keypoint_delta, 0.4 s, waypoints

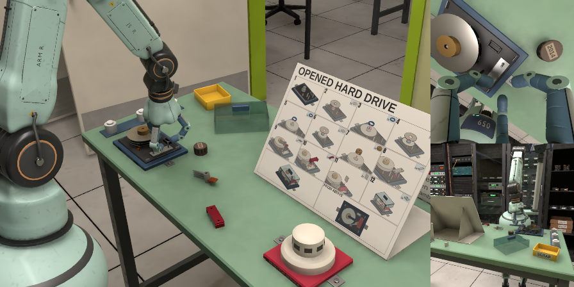R -179 694 1173, -8 98 17, 68 17 -72, 32, tips 0 -24 133, 21 12 133, -21 12 133. Base. Camera 748, -3 51 86, 100 6 0

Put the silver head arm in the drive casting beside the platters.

R549499458495507460509497508t500503499i496498498m504497498
